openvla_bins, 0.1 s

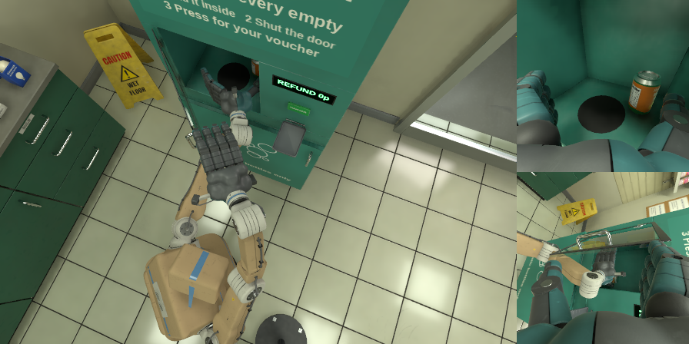R -139 -51 933, -43 -67 60, 6 -68 -73, 156, tips 0 -96 181, 43 93 184, 14 93 184, -14 93 184, -43 93 184. L -96 -377 1174, -11 -92 36, 99 -12 1, 156, tips 0 123 161, 43 -108 174, 14 -108 174, -14 -108 174, -43 -108 174. Camera 2077, -2 -26 -97

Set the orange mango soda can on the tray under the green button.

128 128 128 128 128 128 255 128 128 128 128 128 128 128 128 128 128 128 128 128 128 128 132 122 132 126 128 128 254 128 128 128 128 129 128 128 129 128 128 129 128 128 129 128
